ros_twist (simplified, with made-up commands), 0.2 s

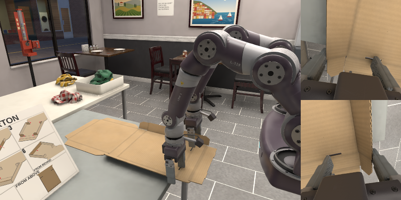R 410 -95 814, -10 -6 -99, 1 -100 6, 84. L 406 140 799, -10 2 -99, 2 -100 -2, 94. Base. Camera 172 768 1344, 45 -82 -36, -88 -48 -1

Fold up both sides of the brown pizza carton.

right_twist: {linear: {x: 0.082, y: 0.027, z: 0.024}, angular: {x: 0.28, y: 0.01, z: 0.02}}
right_gripper: {position: 0.065}
left_twist: {linear: {x: 0.085, y: 0.002, z: 0.000}, angular: {x: 0.00, y: 0.00, z: 0.00}}
left_gripper: {position: 0.094}
cmd_vel: {linear: {x: 0.000, y: 0.000}, angular: {z: 0.00}}
